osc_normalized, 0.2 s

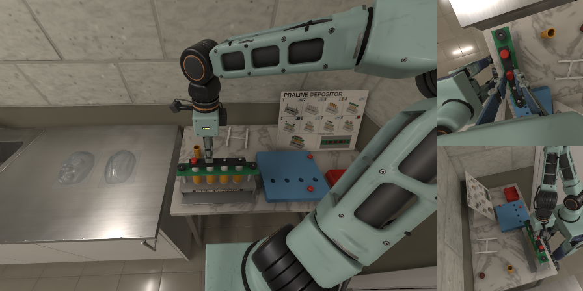R 331 152 248, 0 0 -100, 100 0 0, 21. Base. Camera 0 132 647, 68 -2 -74, -3 -100 0

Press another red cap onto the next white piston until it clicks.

[0.000, 0.000, 0.000, 0.000, 0.000, 0.000, 0.84, 0.000, 0.000, 0.000]
